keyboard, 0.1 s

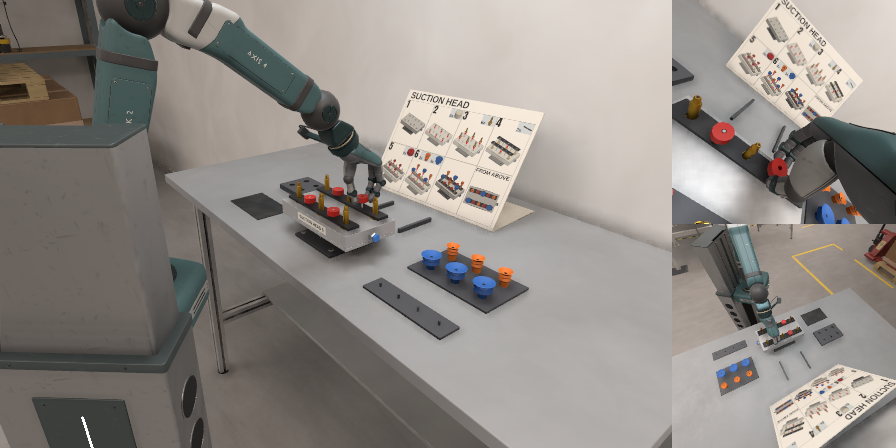R 57 401 986, 0 100 0, 85 0 53, 20, tips 15 28 124, 23 64 125, 6 62 125. Base. Camera 511, 0 43 90, 100 1 0

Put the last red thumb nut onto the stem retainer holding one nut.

> f3 x15
